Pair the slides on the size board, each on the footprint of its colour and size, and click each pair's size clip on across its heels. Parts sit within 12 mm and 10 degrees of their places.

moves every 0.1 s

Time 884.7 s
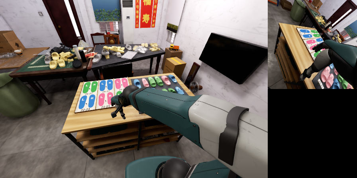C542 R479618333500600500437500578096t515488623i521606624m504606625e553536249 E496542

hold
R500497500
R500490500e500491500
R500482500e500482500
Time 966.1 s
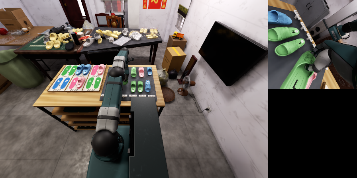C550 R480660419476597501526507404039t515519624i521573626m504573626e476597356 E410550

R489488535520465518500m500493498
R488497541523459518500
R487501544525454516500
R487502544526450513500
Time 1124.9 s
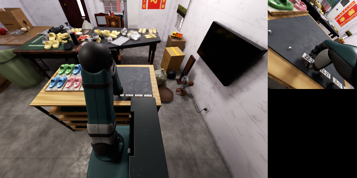C550 R469676379500600501501499600029t515525624i521568625m504569625e472543315 E410550

hold
hold
Rt500505500i500495500m500495500
hold
R500501500t500505500i500495500m500495500
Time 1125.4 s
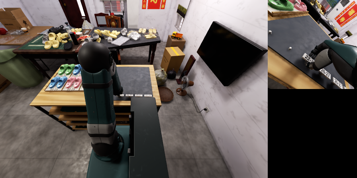C550 R469676379500600501501499600022t515528624i521565625m504566625e472543315 E410550

Rt500505500i500495500m500495500
Ri500495500m500495500
R500498500t500499500i500495500m500495500
R500492500t500505498i500498499m500499499
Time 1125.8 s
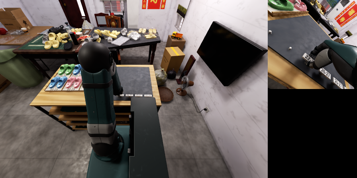C550 R469676379500600501501499600017t515529625i521561626m504561626e472543315 E410550

R500484502t501513496i500494497m500498498
R499475511t502521494i500491497m500497498
R497470523500499500500t502520494i499489496m500494498
R495474539t502518494
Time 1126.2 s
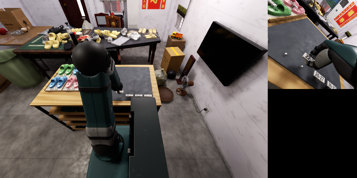C550 R469667384500600501501499600015t515532624i521562626m504562625e472539309 E410550

R493482551500498500500i499487495m501493497
R491491557
R491497556500498500500i500488496
R492499545
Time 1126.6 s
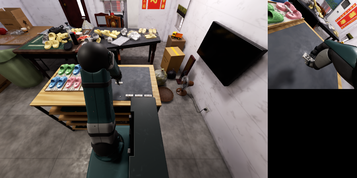C550 R465662407500600500498500600015t515531624i521561625m504561625e471545318 E410550

R494500531
R497500515
R499500505501500500500
hold
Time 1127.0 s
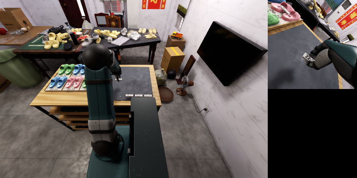C550 R464662416500600500497500600015t515531624i521561625m505561625e470548323 E410550

R500500499501500500500
hold
hold
hold
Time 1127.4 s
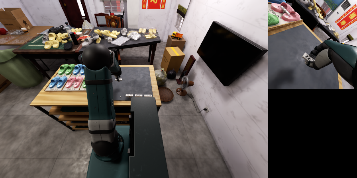C550 R464662415500600501497499600015t515531624i521561625m505561625e470548323 E410550

B504500500
B512500500
B522500500
B531500500
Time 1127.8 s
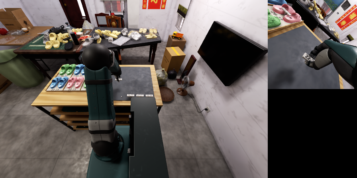C550 R464662415500600501497499600015t515531624i521561625m504561625e470548323 E410550

R499500500 B539500499
B546500499
B553500499
B558500499
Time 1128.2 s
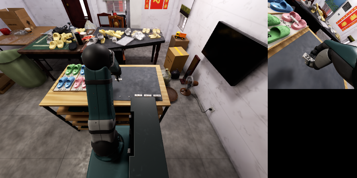C550 R464662415500600501497499600015t515531624i521561625m504561625e470548323 E410550

B563500499
B567500499
B570500499
B571500499
